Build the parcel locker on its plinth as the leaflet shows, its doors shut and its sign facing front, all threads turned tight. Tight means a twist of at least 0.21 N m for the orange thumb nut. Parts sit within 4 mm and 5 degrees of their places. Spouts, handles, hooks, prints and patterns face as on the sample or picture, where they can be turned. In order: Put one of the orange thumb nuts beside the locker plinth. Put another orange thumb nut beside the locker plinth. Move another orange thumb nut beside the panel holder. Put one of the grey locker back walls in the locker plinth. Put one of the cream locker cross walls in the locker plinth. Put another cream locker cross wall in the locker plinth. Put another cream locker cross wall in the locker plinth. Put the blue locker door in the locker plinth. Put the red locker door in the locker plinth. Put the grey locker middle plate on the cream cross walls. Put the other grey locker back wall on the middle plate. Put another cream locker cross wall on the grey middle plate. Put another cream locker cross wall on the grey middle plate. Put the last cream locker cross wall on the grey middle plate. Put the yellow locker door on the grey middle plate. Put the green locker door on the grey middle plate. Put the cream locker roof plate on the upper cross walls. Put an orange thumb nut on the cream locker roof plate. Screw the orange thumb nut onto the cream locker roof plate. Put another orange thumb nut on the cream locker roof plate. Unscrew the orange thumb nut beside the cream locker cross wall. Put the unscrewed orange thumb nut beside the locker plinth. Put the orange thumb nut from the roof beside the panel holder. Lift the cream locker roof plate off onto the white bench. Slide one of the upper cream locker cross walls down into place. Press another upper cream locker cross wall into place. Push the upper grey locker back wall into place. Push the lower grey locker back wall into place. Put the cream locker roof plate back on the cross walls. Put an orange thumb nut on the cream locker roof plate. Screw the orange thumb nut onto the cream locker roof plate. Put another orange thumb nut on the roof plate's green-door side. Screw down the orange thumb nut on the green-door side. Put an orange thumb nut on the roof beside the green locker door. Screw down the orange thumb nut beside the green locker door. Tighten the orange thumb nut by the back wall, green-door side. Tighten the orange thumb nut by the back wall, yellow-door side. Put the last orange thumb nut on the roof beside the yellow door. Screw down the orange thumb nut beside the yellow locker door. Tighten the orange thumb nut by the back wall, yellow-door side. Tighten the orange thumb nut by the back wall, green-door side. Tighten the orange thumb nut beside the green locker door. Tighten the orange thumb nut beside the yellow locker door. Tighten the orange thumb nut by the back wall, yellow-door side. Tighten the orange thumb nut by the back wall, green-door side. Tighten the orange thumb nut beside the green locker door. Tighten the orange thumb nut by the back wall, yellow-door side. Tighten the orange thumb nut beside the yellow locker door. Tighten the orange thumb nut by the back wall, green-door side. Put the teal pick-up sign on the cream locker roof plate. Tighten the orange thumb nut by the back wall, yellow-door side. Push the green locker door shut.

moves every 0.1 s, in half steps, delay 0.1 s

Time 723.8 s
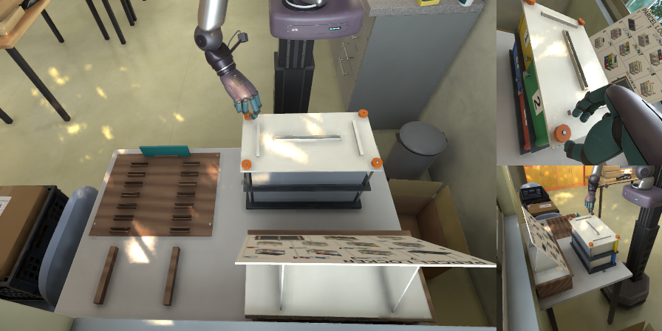C556 R492664413500600500576500435036t515521624i523572626m506572625r490540566l479539560e494530436

R500528504
hold
hold
R500500502500500500500
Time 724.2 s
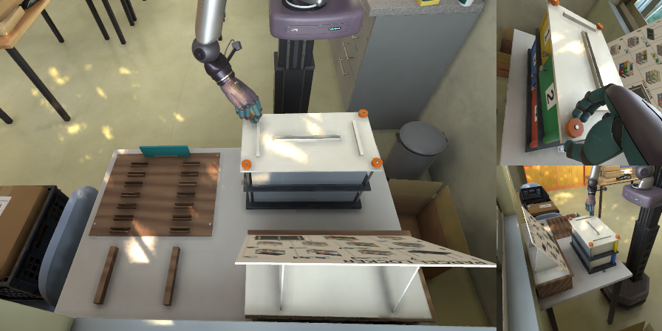C556 R492668414500600500581500442036t515521624i523572626m506572625r490540566l479539560e493533433

R500500502
Rt500504500i500494500m500496500
R502500502500502500500
R504498502500504500500t500504500i500494500m500496500
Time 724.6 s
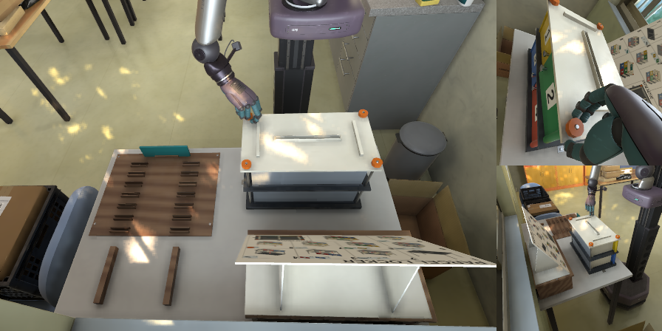C556 R492669414500600500581500442030t515524624i523568626m506569625r490540566l479539560e493533433

R504498502500510500500t500504500i500499499m500496500
R502498502500518500500m500496500
R502500502500542500500t499504500m500496500
R502500502498566500500t500499500i500501500m500496500
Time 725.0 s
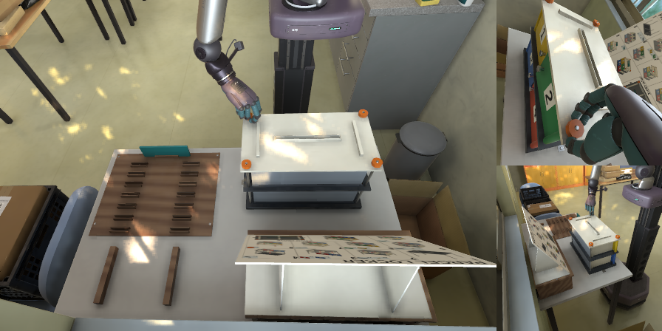C556 R493669414500600500575500434024t515527624i524567625m506565625r490540566l479539560e492533435

R502498502498588500500i500502500m500495500e477482552
R502498502500598500500m500495500
R502498504500602500500m500495500
R502498504500600500500t501512497i500497499m500497498r500500499l500500499
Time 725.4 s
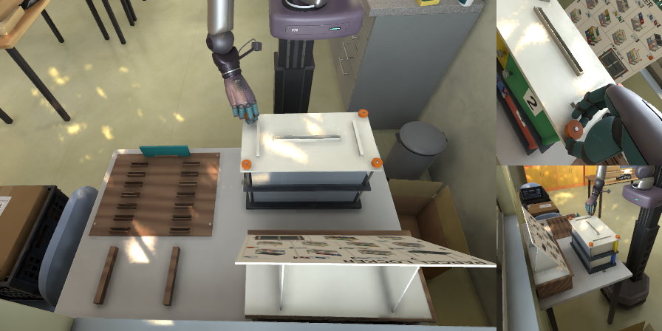C556 R493668413501600500531499405026t514524624i524569625m506560626r490540566l479539560e489530442

R502500506502598500500t503526492i499490498m499491495r500500497l500500498
R502500506502588502500t505538485i498484495m499485491l501500497
R504498502500580502500m499483491r500500497
R504498500500574502500t506534486i498488496m499482491r500500497l501501497
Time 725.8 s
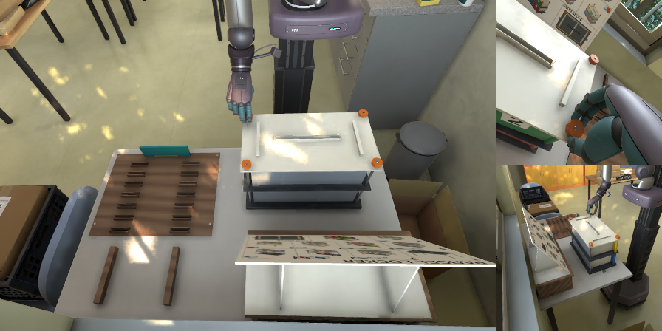C556 R492669414501600500478500402018t513529624i523563624m506561625r490540563l479539557e493530437

R504498500500572502500r500500497
R504498500500570502500r500500497l500500498
R502498500500570502500i499487496r500500497l500500498
R502498498500572500500
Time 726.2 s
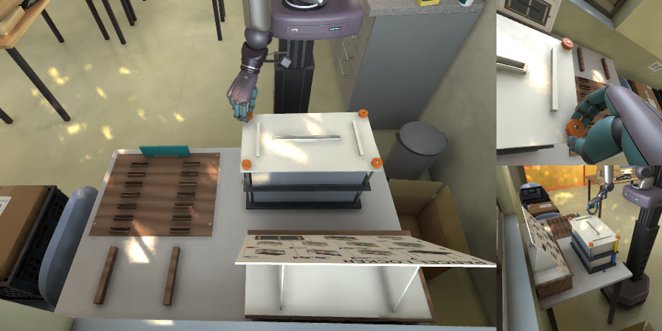C556 R492669414500600500440500420018t514529624i522564624m504560625r491540559l479539554e502530429

R502498498500572500500r500501498l500501498
R502498498500572502500
R502498498500570502500
R502498498500570502500i498486495r499501499l500501499e573496471
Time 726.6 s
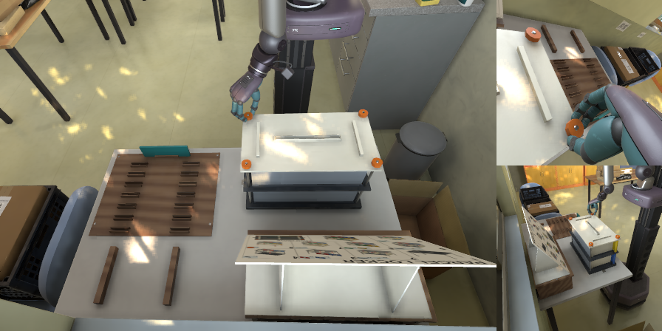C556 R493669414500600500413500451018t515529624i523564624m504560625r491541558l479540552e514530423

R500498496500570500500
R500498496500572500500
R500498496500572500500t504533486r500501499l500501499e550498485
R500498496500572502500e526500492
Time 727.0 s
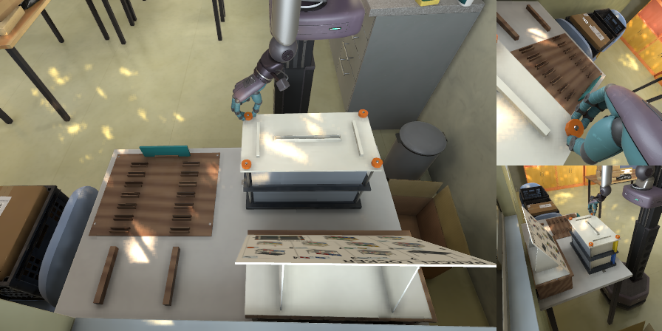C556 R493669414500600500400500490018t515529624i522564624m504560625r490542557l478541552e524529419

R500498496500572502500
R500498496500572500500
R498498496500570500500
R498498496500570500500
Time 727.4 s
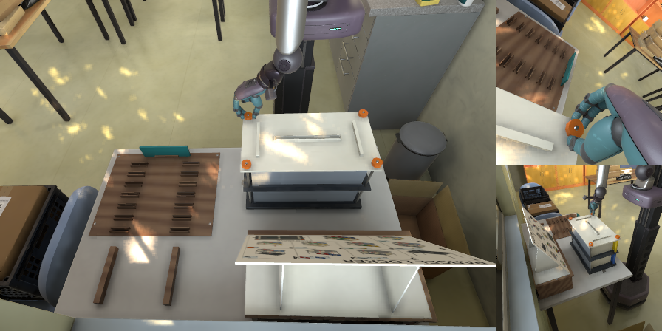C556 R493669414500600500405500531018t514529624i522564624m504560625r490542556l478542551e523530419

R498498496500570500500
R498498498500572500500t503533486r500501499
R498498498500572500500
R498498498500572500500
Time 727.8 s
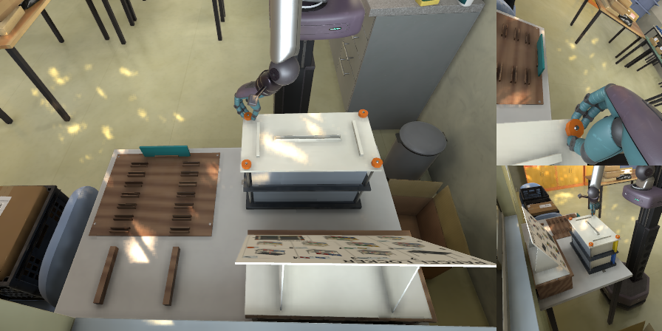C556 R493669414500600500426500567018t514529624i522564624m504560625r490543556l478542551e517532419

R498498498500572500500
R498498498500572500500
R498498500498572500500t508532487m501480490
R498498500498572500500e448516511
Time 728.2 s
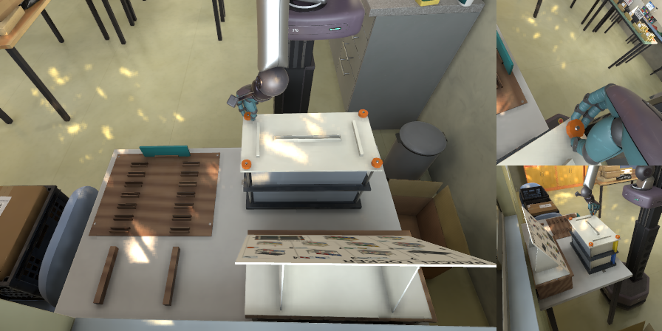C556 R493669414500600501459499591016t507531623i524563624m504561625r490543555l478542551e510535420

R500498500498572500500t513531488e432518523
R500498498500572498500e417522532
R496498498500566498500t516530488i497486495e417522538
R492496496498552500500e433518535
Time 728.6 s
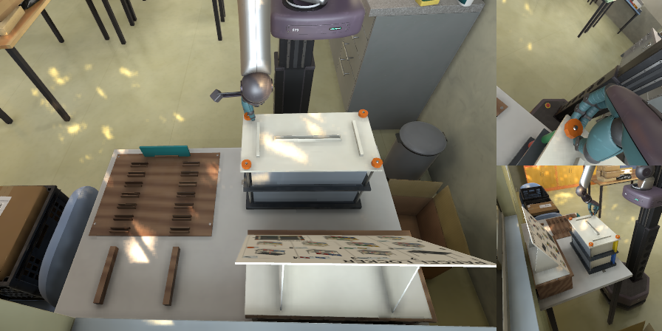C556 R494669414500600501499499600012t505534622i523563624m507559625r490543555l478542551e498538424

R492496498498538500500t513529487i498488496m498485492e451512527
R492496498498528502500e464508523
R492496498498526500500e468508521
R492496500498524502500t515527489i498484495m500484493e470508521
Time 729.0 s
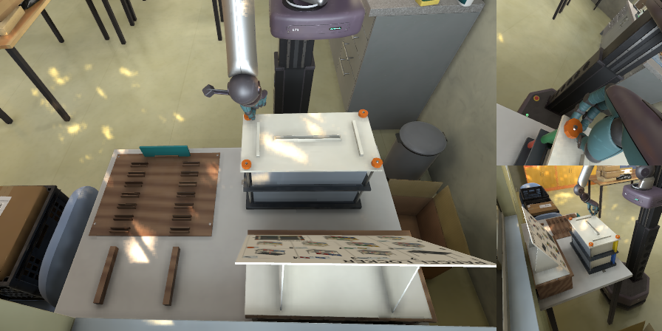C556 R494669414500600501518499598005t503540620i524564624m504555623r490543555l478542551e491540427

R490496500498530500500e463510527
R490498500500544502500e447516541
R490498502500558500500t515524490i496481494m503489495e433524555
R490498500498568500500e425528569
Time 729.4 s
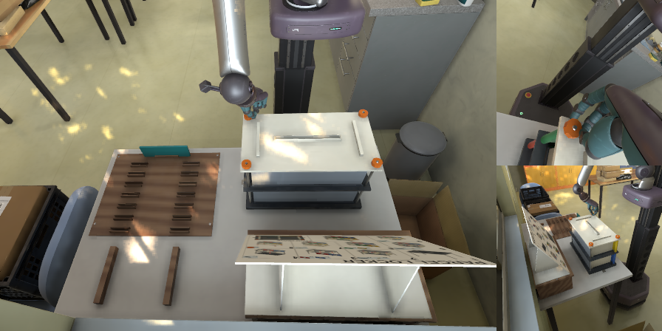C556 R494669414500600501540499592000t503546619i525563625m501552623r490543555l478542551e484543433

R488498502498562500500t515522490m503487493e433526567
R488498502498542502500i497481493m504485492e455518547
R488500502t515521490i497481493m502483491
Rm498481490
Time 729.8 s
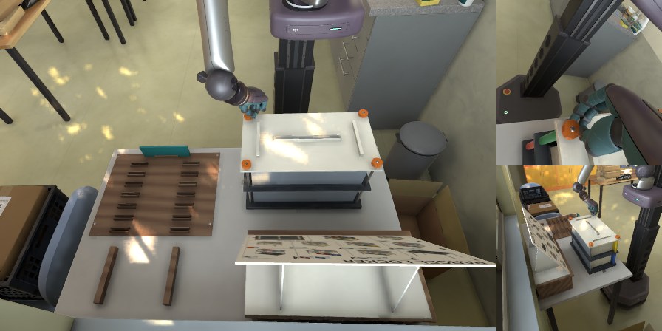C556 R495668414501600500564499577000t504549618i525560625m505555626r490543555l478542551e475546441

Rm499480489
Rt514520490i495482493
R498500502500500500500
Ri495482493
Ri496482493
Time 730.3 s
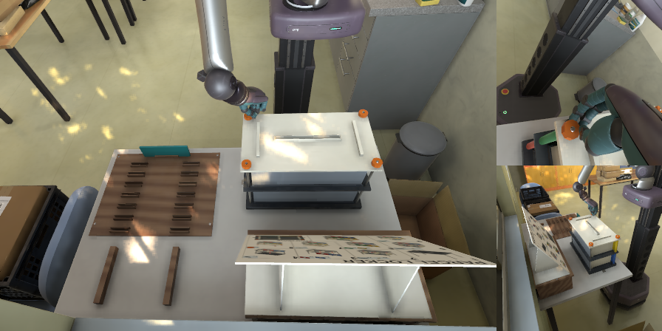C556 R495668414501600500565499576000t505550618i525559625m507555626r490543555l478542551e475546442

Rt513520490m498479488
R500500502500500500500
Ri496483493
Rt513521490
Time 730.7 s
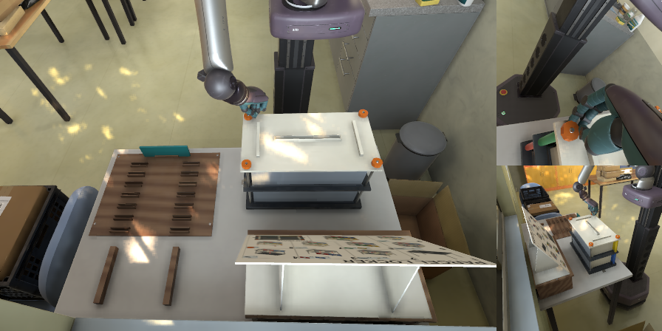C556 R495668414502600501565498576000t506551618i525557625m506555627r490543555l478542551e475546442

Rt512519489m498479488
Ri495486494
Rt512518488i495486494
Rt511516489i496487494m497480489r500500501
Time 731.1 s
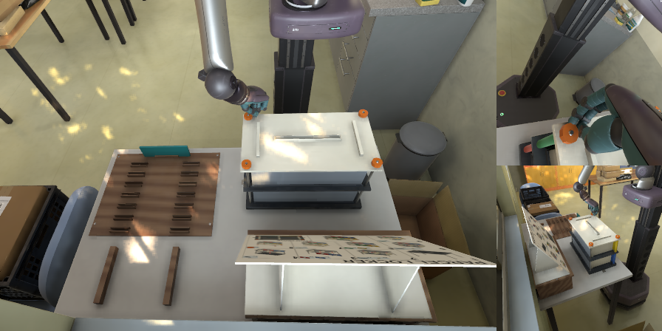C556 R496668415502600501565498576000t507552618i524555624m508556627r490543555l478542551e475546442

Rt509502497i500496498m497491495r500500503l501499502
Rt506481503i501510501m499509500r500499504l501499503
Rt505468505i501514501m500515500r500499506l501498507
Rt504466506i501517501m500517501r500499504
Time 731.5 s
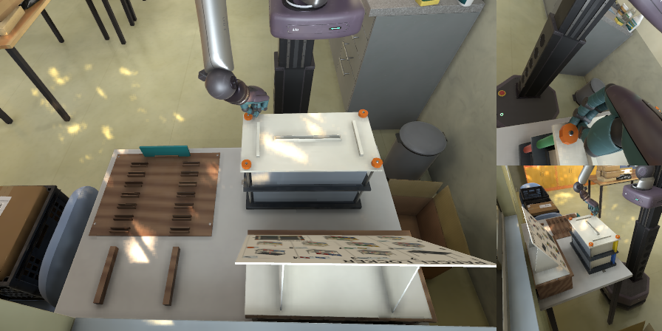C556 R496668414502600501565498576000t510550615i523559625m506559627r490542559l479541553e475546442

Rt505465507m500512500
Rt509469506i500505500m500505499r500500502l500499502
Rt511471506m500501499
Rt504494502r500500502l500500501
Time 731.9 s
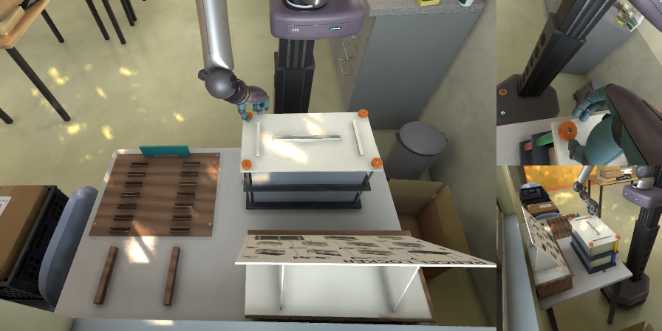C556 R495668414501600500565499576040t514518622i524572625m506574627r490541563l479539558e475546442

Rt498508501m500499500l500500501
R500492502500492502500t496513500r500499502
R496472502498474504500t497510500m500499499e502490508
R500456500498450502500t499506500m500499499e512478504
